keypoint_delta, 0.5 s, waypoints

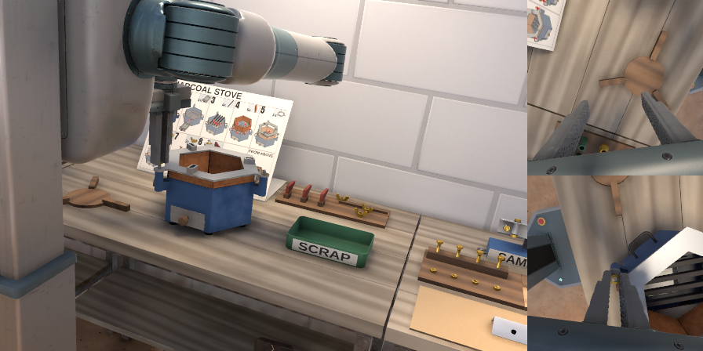R -196 414 1155, 0 100 0, 67 0 75, 14. L -407 402 1349, 0 100 0, 14 0 -99, 82. Base. Camera 589, 4 35 94, 99 -11 0

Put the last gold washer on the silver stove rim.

R500513500510501510491501490 L500500500500500500500500500 B500500500
